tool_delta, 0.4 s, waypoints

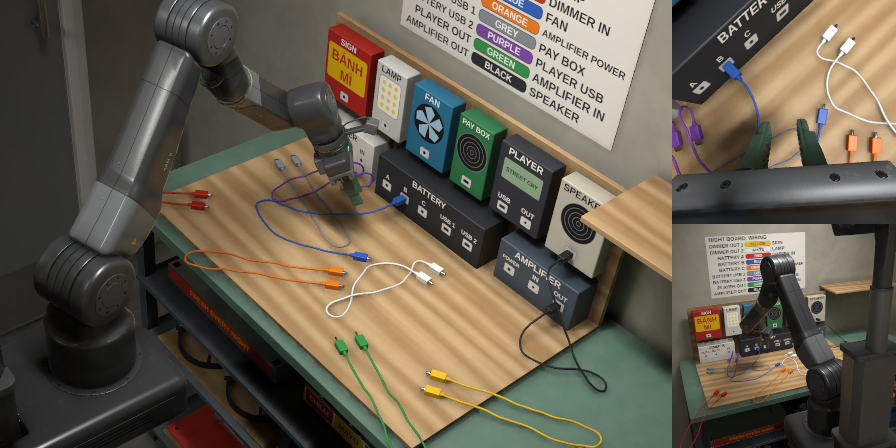R 130 1227 1627, 43 90 1, 2 0 -100, 28. Base. Camera 1357, 5 63 78, 100 -7 0

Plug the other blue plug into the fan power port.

R466536461479501542500
